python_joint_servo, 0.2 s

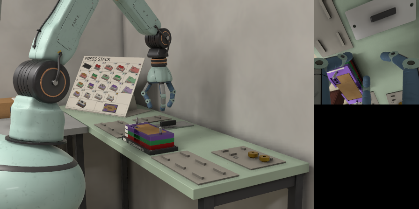R joints 3 17 105 0 47 68, 456 -30 109, 2 -1 -100, 32 -95 2, 67, tips 0 -42 144, 36 21 144, -36 20 144. Torso joints 206. Base. Camera -693 -953 374, 76 62 -17, 63 -78 -2
arm.servo_j([0.059, 0.303, 1.825, -0.003, 0.813, 1.192])
arm.gripper.move(0.067)
arm.move_thumb(0.000, -0.042, 0.144)
arm.move_index(0.036, 0.021, 0.144)
arm.move_middle(-0.036, 0.020, 0.144)
torso.move(0.206)
base.move(0.000, 0.000, 0.000)

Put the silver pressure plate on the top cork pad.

arm.servo_j([0.030, 0.382, 1.702, 0.000, 0.862, 1.455])
arm.gripper.move(0.068)
arm.move_middle(-0.036, 0.021, 0.144)
